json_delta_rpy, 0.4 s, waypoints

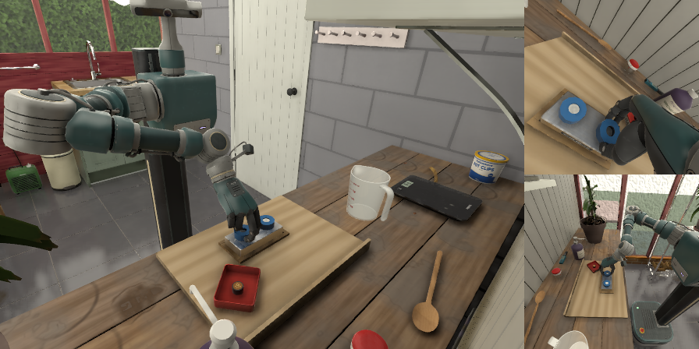R 484 -70 65, -1 0 -100, 100 0 -1, 37, tips 15 20 124, 25 72 125, 5 73 125, -10 43 56, -22 42 51. Base. Camera 926 -426 507, -65 61 -45, 67 74 3

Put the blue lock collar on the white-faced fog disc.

{"arm": {"position": {"x": 1.3, "y": -0.1, "z": -2.5}, "rotation": {"roll": -0.6, "pitch": 0.0, "yaw": -52.0}, "grip": 0.23, "thumb": {"thumb_x": 4.0, "thumb_y": 31.3, "thumb_z": -10.1}, "index": {"index_x": -2.7, "index_y": -17.5, "index_z": -4.5}, "middle": {"middle_x": 0.5, "middle_y": -16.6, "middle_z": -5.5}, "ring": {"ring_x": -0.2, "ring_y": -0.2, "ring_z": -0.1}, "little": {"little_x": 0.4, "little_y": 0.0, "little_z": -0.1}}, "base": {"forward": -0.1, "left": -0.1, "turn_left": 0.0}}
